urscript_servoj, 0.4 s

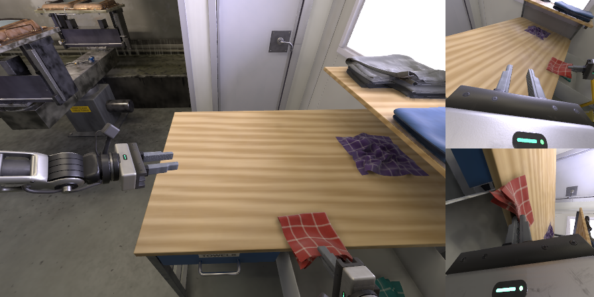R joints 10 71 -89 127 -56 -64 25, 288 -255 842, 86 7 -50, 50 4 87, 3. L joints 100 62 -136 113 -127 -17 22, 456 135 1005, 46 -82 -35, -87 -49 0, 31. Torso joints 481. Base. Head 0 43. Camera 123 0 1359, 73 0 -68, 0 -100 0
servoj([0.1810, 1.2390, -1.5507, 2.2119, -0.9806, -1.1213, 0.4442]) # right
rq_move(247) # right
servoj([1.7502, 1.0767, -2.3669, 1.9721, -2.2142, -0.2883, 0.3866]) # left
rq_move(184) # left
set_torso([0.481])
set_base([0.000, 0.000, 0.0000])
set_head([-0.0017, 0.7504])

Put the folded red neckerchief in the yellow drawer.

servoj([0.1270, 1.4171, -1.5870, 2.3330, -1.0247, -1.0712, 0.4914]) # right
rq_move(251) # right
set_base([0.000, 0.000, 0.0001])
